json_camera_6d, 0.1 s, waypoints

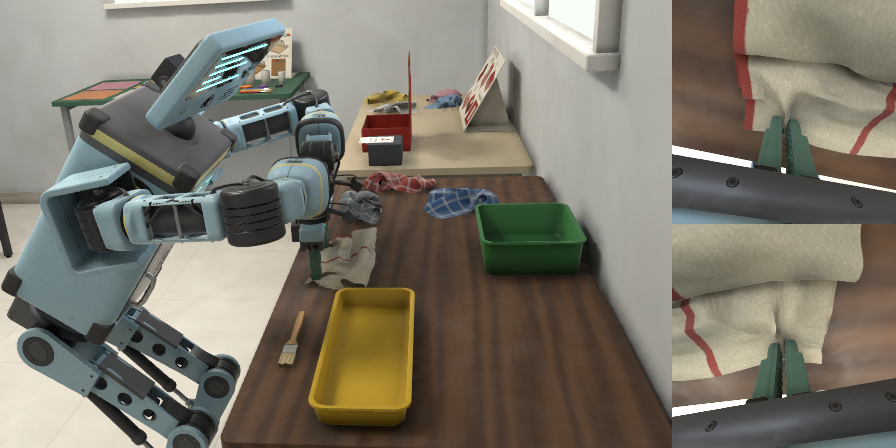R -42 103 1517, 6 93 36, -5 36 -93, 6. L -28 42 1675, 6 93 35, -9 36 -93, 6. Base. Camera 645, -6 -93 -35
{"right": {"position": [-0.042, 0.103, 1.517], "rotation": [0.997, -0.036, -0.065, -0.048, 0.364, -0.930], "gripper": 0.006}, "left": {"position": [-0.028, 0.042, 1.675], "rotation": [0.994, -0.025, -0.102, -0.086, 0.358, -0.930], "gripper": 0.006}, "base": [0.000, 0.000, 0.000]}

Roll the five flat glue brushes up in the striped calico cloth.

{"right": {"position": [-0.033, 0.067, 1.502], "rotation": [0.997, -0.035, -0.062, -0.046, 0.362, -0.931], "gripper": 0.005}, "left": {"position": [-0.018, 0.006, 1.658], "rotation": [0.994, -0.029, -0.106, -0.088, 0.363, -0.928], "gripper": 0.003}, "base": [0.000, 0.000, 0.000]}
